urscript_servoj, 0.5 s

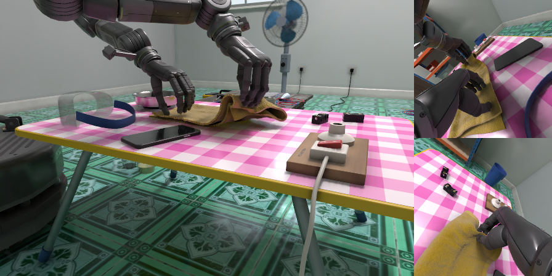R joints 70 13 -22 52 -11 -75 71, 743 -330 394, 0 0 -100, 55 -84 0, 2, tips 14 34 125, 21 51 126, 3 52 125, -13 47 122, -27 49 109. L joints 73 -2 -83 61 21 -26 31, 587 -194 356, 16 -21 -97, -58 77 -26, 38, tips 15 -21 125, 21 -74 125, 4 -74 125, -13 -74 122, -28 -77 109. Torso joints 18. Camera 479 -911 492, 25 92 -28, 96 -27 -1
servoj([1.2244, 0.2217, -0.3861, 0.9098, -0.1974, -1.3042, 1.2390]) # right
rq_move(248) # right
set_thumb([0.014, 0.034, 0.125]) # right
set_index([0.021, 0.051, 0.126]) # right
set_middle([0.003, 0.052, 0.125]) # right
set_ring([-0.013, 0.047, 0.122]) # right
set_little([-0.027, 0.049, 0.109]) # right
servoj([1.2759, -0.0276, -1.4554, 1.0682, 0.3647, -0.4504, 0.5353]) # left
rq_move(154) # left
set_thumb([0.015, -0.021, 0.125]) # left
set_index([0.021, -0.074, 0.125]) # left
set_middle([0.004, -0.074, 0.125]) # left
set_ring([-0.013, -0.074, 0.122]) # left
set_little([-0.028, -0.077, 0.109]) # left
set_torso([0.018])

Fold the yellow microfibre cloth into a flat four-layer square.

rq_move(255) # right
set_thumb([0.019, 0.068, 0.109]) # right
set_index([0.019, 0.032, 0.117]) # right
set_middle([0.004, 0.044, 0.121]) # right
servoj([1.2438, 0.0222, -1.4408, 1.1400, 0.3241, -0.4689, 0.5467]) # left
rq_move(144) # left
set_thumb([0.015, -0.018, 0.125]) # left
